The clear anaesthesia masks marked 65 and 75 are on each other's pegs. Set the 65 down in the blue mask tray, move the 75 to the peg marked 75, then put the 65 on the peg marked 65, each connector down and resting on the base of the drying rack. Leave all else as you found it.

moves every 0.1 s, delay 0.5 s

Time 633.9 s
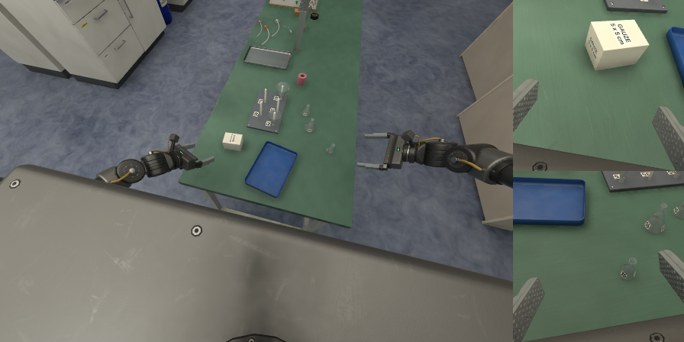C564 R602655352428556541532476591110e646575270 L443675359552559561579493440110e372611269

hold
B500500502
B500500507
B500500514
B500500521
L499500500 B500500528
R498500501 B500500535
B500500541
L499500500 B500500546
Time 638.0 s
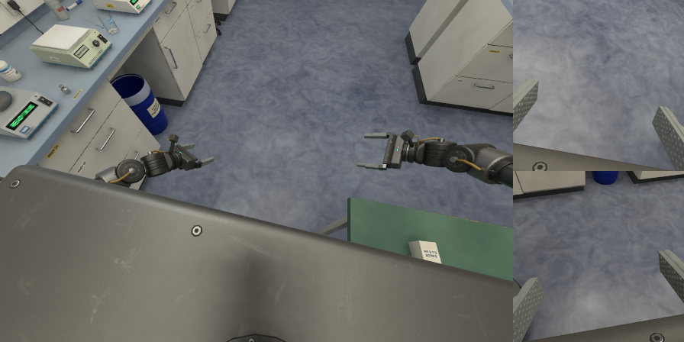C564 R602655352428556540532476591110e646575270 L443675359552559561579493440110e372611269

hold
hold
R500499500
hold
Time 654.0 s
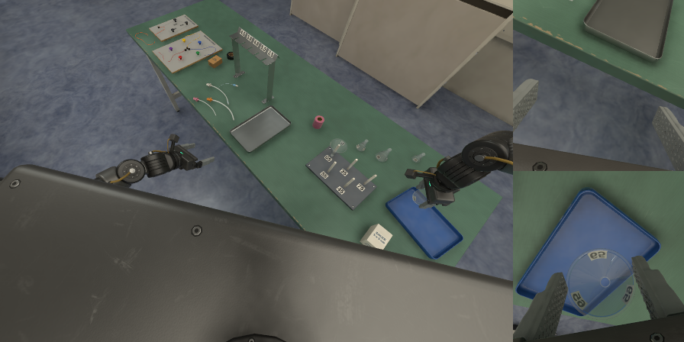C564 R651665306528596497518497598063e651556268 L443675359552559561579493440110e372611269

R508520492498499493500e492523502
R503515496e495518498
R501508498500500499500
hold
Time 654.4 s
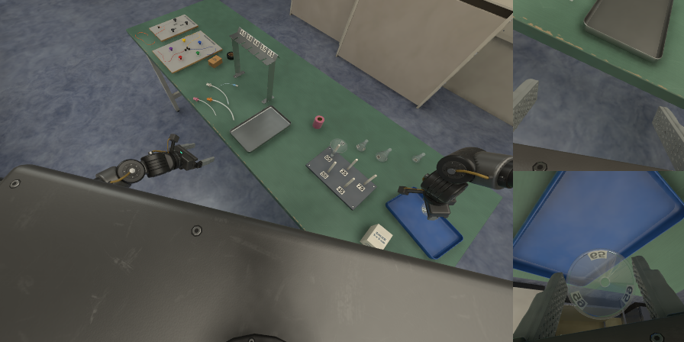C564 R660672298552585493514499599063e648566271 L443675359552559561579493440110e372611269

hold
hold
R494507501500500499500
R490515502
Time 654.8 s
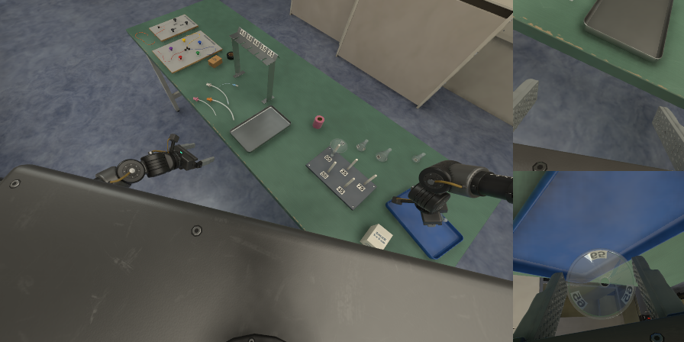C564 R665681294561578492513501599063e644575273 L443675359552560561579493440110e372611269

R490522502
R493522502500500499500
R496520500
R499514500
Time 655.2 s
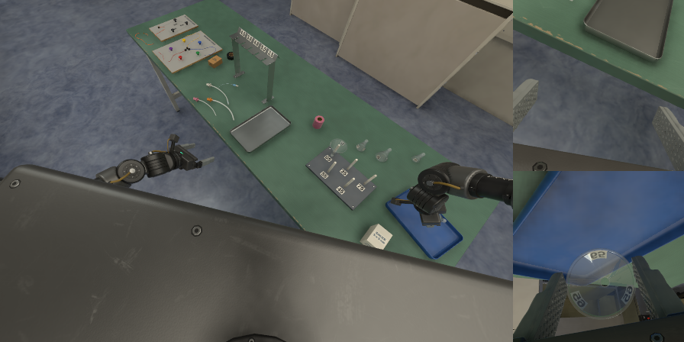C564 R665681294562578492513500599063e644576273 L443675359552559561579493440110e372611269

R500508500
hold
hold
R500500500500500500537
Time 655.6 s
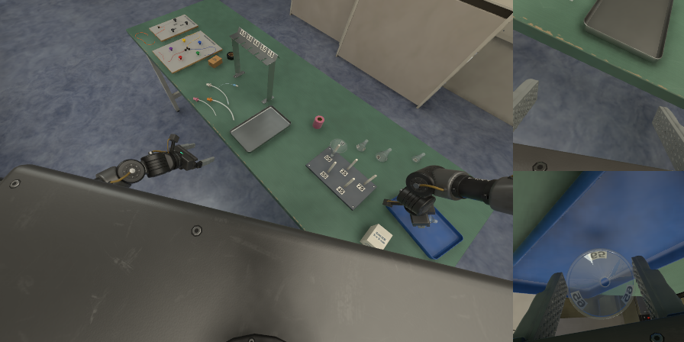C564 R661688295563578492513500599063e640581276 L443675359552560561579493440110e372611269

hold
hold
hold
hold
